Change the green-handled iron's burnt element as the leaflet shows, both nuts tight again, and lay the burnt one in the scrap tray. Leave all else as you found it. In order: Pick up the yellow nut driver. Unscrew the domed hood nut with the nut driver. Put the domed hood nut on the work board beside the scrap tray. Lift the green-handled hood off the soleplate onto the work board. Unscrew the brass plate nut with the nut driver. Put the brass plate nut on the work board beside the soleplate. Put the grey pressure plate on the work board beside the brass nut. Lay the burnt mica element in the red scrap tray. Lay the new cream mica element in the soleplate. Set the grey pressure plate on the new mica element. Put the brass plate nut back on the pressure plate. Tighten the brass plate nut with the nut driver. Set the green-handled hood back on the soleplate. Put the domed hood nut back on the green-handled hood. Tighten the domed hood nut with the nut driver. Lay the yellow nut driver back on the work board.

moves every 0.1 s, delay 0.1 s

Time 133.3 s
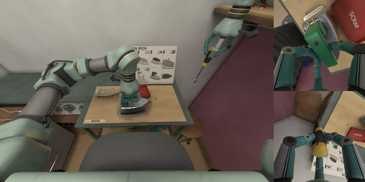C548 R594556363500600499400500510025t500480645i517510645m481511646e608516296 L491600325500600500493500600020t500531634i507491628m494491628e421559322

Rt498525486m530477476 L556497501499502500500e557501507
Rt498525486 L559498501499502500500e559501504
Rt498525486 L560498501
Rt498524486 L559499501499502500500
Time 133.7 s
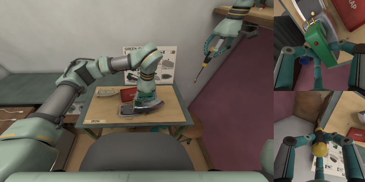C548 R594557363499600500400499510025t500481645i517510645m481511646e608517296 L511600325499600498496502600020t500531634i506491628m494491628e441558325

Rt498524486 L559497501
Rt498524486m529477476 L558498500499502499500
Rt498524486 L553503500500502499500
Rt498525486 L544511500500502499500e544497488
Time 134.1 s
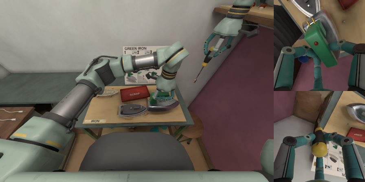C548 R593556363499600499400500510025t500480645i517510645m481511646e607516296 L533600326499600496498504600020t500531634i506491628m494491628e463555323

Rt498525486 L528521500e528507491
Rt498525486m530477476 L513528500e514519494
Rt498525486 L502528500e505523497
Rt498524486 L499523499e502517498
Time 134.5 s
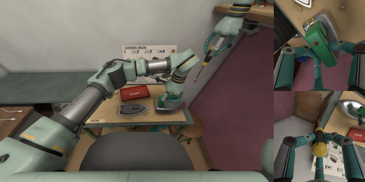C548 R593556363499600499400499510025t500480645i517510645m481511646e606516296 L543608326499600496500504600020t500531634i506491628m494491628e474556319

Rt498524486 L498518498e501515498
Rt498524486 L499513498500500500500e502511498
Rt498524486 L499506499e502507498
Rt498525486 L499502499e502502499
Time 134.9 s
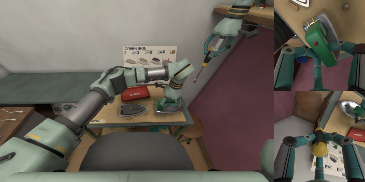C548 R593556363499600499400500510025t500480645i517510645m481511646e607516296 L544616326499600496500504600020t500531634i506491628m494491628e474563319

Rt498525486 Le502501499
Rt498525486
Rt498524486
Rt498524486 L499500498t500482491i489510489m512510488
Rt498524486i477490487m529477476 Lt500494497i496504497m504504497
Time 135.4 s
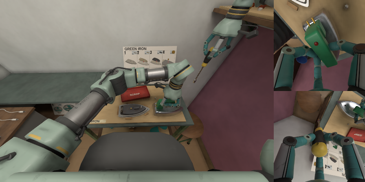C548 R593557363499600499400500510025t500480645i517510645m481511646e607517296 L544616326499600496500504600020t500532634i506491628m494491628e475564319

Rt498524486 Lt500501501i501500500m499500500
Rt498525486 Lt500502503i502499500m498499500
Rt498525486i477489487m530477476 Lt500502504i503498500m497498500
Rt498525486 Lt500503505i504498500m496498500
Rt498525486 Lt500510510i518492507m482492506
Rt498524486 Lt500510508i520493508m480492508
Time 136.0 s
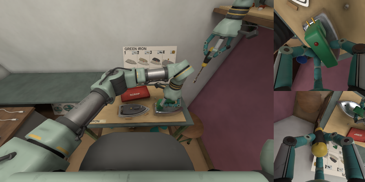C548 R593557363499600499400499510025t500481645i517510645m481511646e607517296 L544617326499600496500504600028t500536639i510489628m490489628e475564319

Rt498524486 L498498499t500505504i517494507m483494507
Rt498524486 Lt500498498
Rt498524486 Lt500497497i504499502m496500502
Rt498524486 Lt500495493m498500501
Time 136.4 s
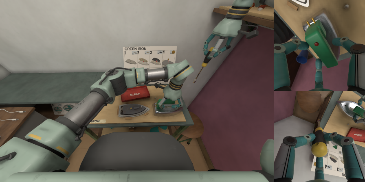C548 R593557363499600499400499510025t500480645i517510645m481511646e607517296 L543617326499600496500504600058t500542644i529482636m471482636e474564319

Rt498525486 L499497499t500495493
Rt498525486 L499488499i501500500m499500500
R497498498t498525486 L497476499t500496496i497502496m503502496
R488498495501496500500t498524486 L487467501502502500500t500489495i490506495m509506495
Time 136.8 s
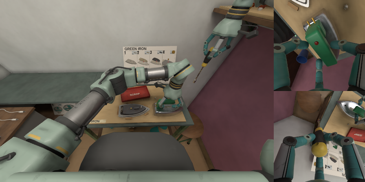C548 R593557363499600499400499510025t500481645i517510645m481511646e607517296 L543614326499600496500504600055t500536637i530482637m470482637e474564319

R477498491501491500500t498524486 L474464503504504501500t500489496i490506496m510506496
R462498486500485500500t498524486 L457472506507506501500i492505498m508505498
R450498482500480500500t498524486 L446481507508508501500t500496499
R442498480500476500500t498524486 L440489509509508502500i496503500m504502500
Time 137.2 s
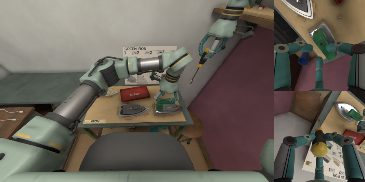C548 R584557360499600500400499497025t500480645i517510645m481511646e607517296 L533603329498600502505498600032t500525633i520488632m480488632e466555322

R439498479500475500500t498525486 L439491509509509502500t500496500
R439499478500474500500t498525486 L440491509509509502500t500496499i498501499m502501499
R440499478500474500500t498524486 L441491509509509502500t500491496i492505494m509505494
R440499478500474500500t498524486 L441491509509509502500t500500499i498501499m502501499e443493497
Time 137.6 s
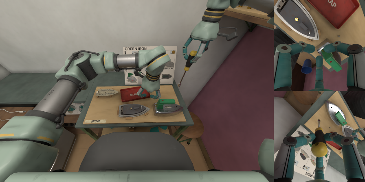C548 R563557353500600500406500465025t500480645i517510645m481511646e605516298 L511600333498599514517486598024t500520632i517490632m483490632e446550325

R439498478500474500500t498524486 L441491508509509502500t500496498i492504496m507504496
R438498478500474500500t498524486 L440490509509509502500t500503502i504498503m496498503
R438499478500474501500t498524486 L440491509510508502500t500501502i504498503m496498503
R438499478500474501500t498525486 L439491509509508502500
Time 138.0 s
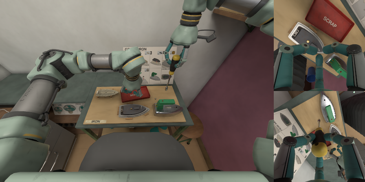C548 R540558345501600500423501436025t500480645i517510645m481511646e597515304 L490598337498596527528475593017t500518631i513492630m487492630e424548323

R439498478500474501500t498525486 L440491508509509502500t500501501
R439498478500474500500t498524486e455499517 L440491509509509502500
R439498478500474500500t498524486 L441491509510509502500
R439499478500474500500t498524486 L444491508509508502500
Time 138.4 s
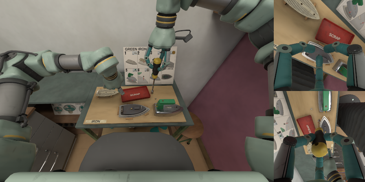C548 R518557338500600501449501414025t500480645i517510645m481511646e583512310 L468595341500592538539465585023t500520632i517491632m483490632e401544315

R440499478500475500500t498524486 L449491507508507502500
R444502479500476500500t498524486 L461493505506506501500
R449506481500478501500t498524486 L473495504505504501500
R462513486500483501500t498524486 L487497502
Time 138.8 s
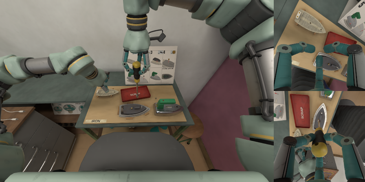C548 R496557331501600500479501402025t500480645i517510645m481511646e565511314 L451591345502588547547458578023t500520632i517491632m483490632e383544302

R475520490500488501500t498524486
R487526494500493501500t498524486 L501499499
R494530496t498524486
R499531498500499500500t498524486
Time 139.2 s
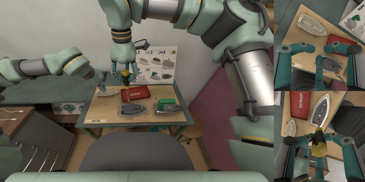C548 R486565328500600500494500400025t500480645i517510645m481511646e556515317 L448591345502588548548457576023t500520632i517491632m483490632e380545299

R500531498t498524486
R501527499t498524486
R501523498t498524486 L501498499
R502513499t498524486
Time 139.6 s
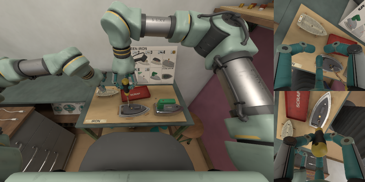C548 R486577327501600500494500400025t500480645i517510645m481511646e555522320 L448591345502588548548457576023t500520632i517491632m483490632e380545299

R502506499t498524486
Rt498524486
Rt498524486
Rt498524486
Rt498524486
Rt498524486
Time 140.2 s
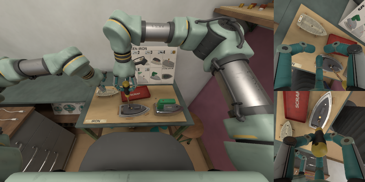C548 R486580328500600500494500400025t500480645i517510645m481511646e556525321 L448591345502588548548457576023t500520632i517491632m483490632e380545299

R502498499t498524486 L502499499
R503498499t498524486 L503499499
Rt498524486i477489486
Rt498524486
Rt498524486
Rt498525486
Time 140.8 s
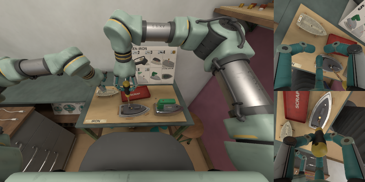C548 R486580328500600500494500400025t500481645i517510645m481511646e556525321 L448591345502588548548457577023t500520632i517491632m483490632e380545299

Rt498525486
R503499499t498525486
R507499501499500501500t498524486
R510499502t498524486
R511498502498500501500t498524486
R509498501t498524486
